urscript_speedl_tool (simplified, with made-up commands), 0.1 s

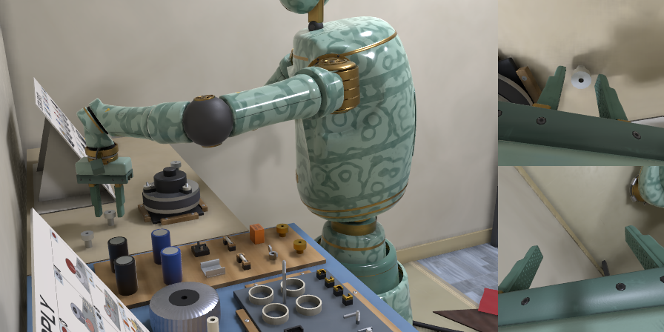R 241 576 1898, 2 100 1, 0 1 -100, 110. L -327 474 1107, 0 100 0, -100 0 10, 40. Base. Camera 1328, -1 32 95, 100 3 0

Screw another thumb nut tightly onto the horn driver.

right: speedl(in_tool([0.000, 0.000, 0.000, 0.00, 0.00, 0.00]), a=5)
right: rq_move(0)
left: speedl(in_tool([0.000, 0.006, 0.008, 0.00, 0.00, 0.00]), a=5)
left: rq_move(255)
set_base([0.000, 0.000, 0.00])
